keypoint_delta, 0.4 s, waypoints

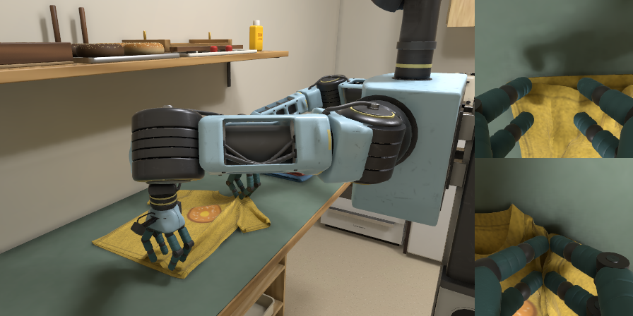R 21 466 1035, 0 100 0, 85 0 -53, 0, tips 18 -11 130, 19 4 130, -19 -2 128, -19 -17 129. L -164 478 711, 0 100 0, -85 0 53, 39, tips 19 28 130, 19 -27 131, -19 -27 130, -19 27 130. Base. Camera 1315, 0 32 95, 100 1 0

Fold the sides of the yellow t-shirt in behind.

R500499501500501499500501499t500525485i500463470m500470474r500534479 L524500499494500506506500498t500503501i500496501m500496501r500504501 B500500500
